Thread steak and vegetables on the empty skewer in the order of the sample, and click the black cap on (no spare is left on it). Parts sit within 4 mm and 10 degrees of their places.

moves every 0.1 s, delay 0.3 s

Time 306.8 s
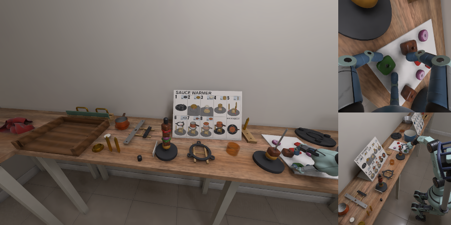C528 R650614337502579561588469536054t500465637i530517637m470517637e580528258

R500502500i497498497m503498497
R500502500t500502499i498498498m502499498
R500502500t500502500i496497499m504498499
Rt500498501i499499499m501499499
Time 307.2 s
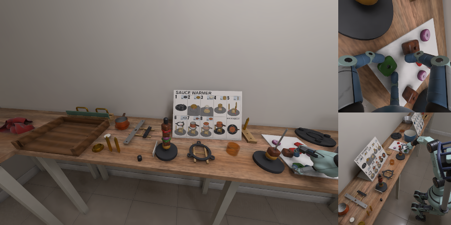C528 R650615337502579561588469536046t500469633i526516634m474515634e580529258

Rt500499501i497499499m503498499
Ri498499499
Rt500501499m503497499
Ri498499499
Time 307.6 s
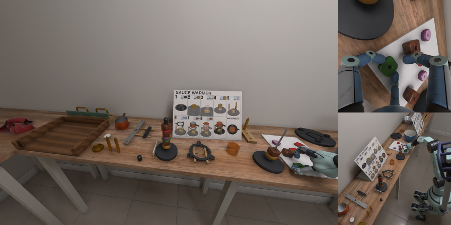C528 R650616337502579561588470536042t500469633i524513632m475515633e580529259

Rm502497499
R500500500
R500495500
R500488500
